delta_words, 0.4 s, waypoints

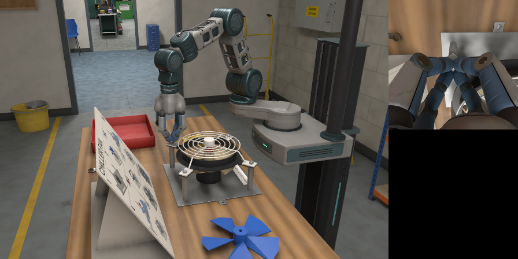R -83 471 1082, 0 100 1, 86 0 -52, 5, tips 0 -12 158, 12 0 158, 0 12 158, -12 0 158. Base. Camera 597, 0 38 92, 100 1 0

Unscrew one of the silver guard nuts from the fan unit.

R near 1 cw 52 close 1t500500499i499500499m500499499r501500500 B500500501
